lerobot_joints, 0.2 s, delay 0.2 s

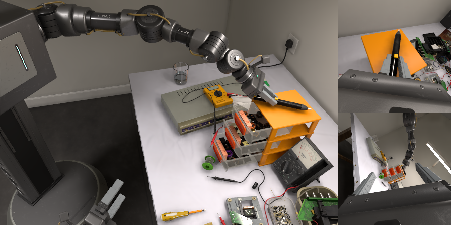R joints 67 22 -114 52 53 57 -158, 614 -47 930, -6 99 11, 18 -10 98, 110. L joints 94 29 -118 33 -26 1 -61, 872 499 997, 80 17 -57, 21 -98 0, 21. Torso joints 701. Camera 960 -313 1649, -39 60 -70, 84 54 -1
{"right_j1.pos": 66.9, "right_j2.pos": 22.0, "right_j3.pos": -113.9, "right_j4.pos": 52.4, "right_j5.pos": 52.5, "right_j6.pos": 57.0, "right_j7.pos": -157.9, "right_grip.pos": 100, "left_j1.pos": 93.7, "left_j2.pos": 29.5, "left_j3.pos": -118.3, "left_j4.pos": 32.9, "left_j5.pos": -26.2, "left_j6.pos": 0.5, "left_j7.pos": -60.8, "left_grip.pos": 19, "t1.pos": 700.9}

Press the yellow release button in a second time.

{"right_j1.pos": 66.8, "right_j2.pos": 21.9, "right_j3.pos": -113.8, "right_j4.pos": 52.2, "right_j5.pos": 52.4, "right_j6.pos": 57.2, "right_j7.pos": -157.8, "right_grip.pos": 100, "left_j1.pos": 92.3, "left_j2.pos": 29.1, "left_j3.pos": -118.1, "left_j4.pos": 32.0, "left_j5.pos": -25.2, "left_j6.pos": 0.6, "left_j7.pos": -60.9, "left_grip.pos": 0, "t1.pos": 701.0}
